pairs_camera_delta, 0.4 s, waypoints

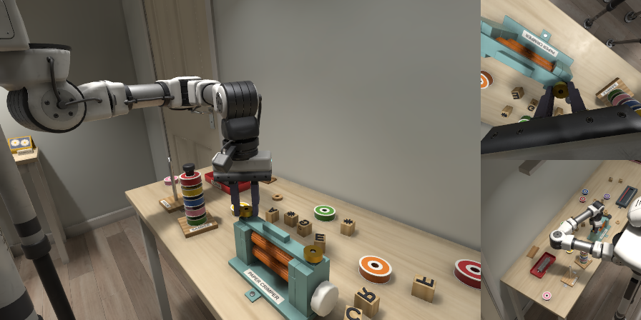R 12 103 536, 8 95 31, -99 3 17, 27. Base. Camera 389, -8 -95 -32

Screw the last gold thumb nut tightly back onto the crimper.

position x=+0 y=+3 z=+0 rotation rx=+4.6 ry=+52.1 rz=+16.9 grip=-27 | base forward=+0 left=+0 turn_left=+0.0
